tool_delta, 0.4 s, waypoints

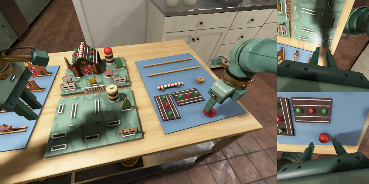R 283 386 278, -1 100 1, 87 0 49, 60. L -267 274 178, 0 100 0, 20 0 -98, 23. Base. Head -12 49. Camera 454, 0 75 66, 100 0 0

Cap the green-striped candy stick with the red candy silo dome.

R498501506500500500500 L500500500500501501500 E500500
